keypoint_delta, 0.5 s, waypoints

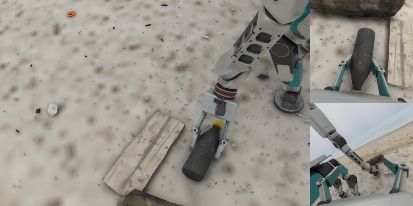R 155 412 879, -14 7 -99, -93 33 15, 144. L 101 832 450, -27 85 -46, -86 0 50, 65. Camera 864, -6 80 60, 100 7 0

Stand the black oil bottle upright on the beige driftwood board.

R500500500 L500480500505500497495500503
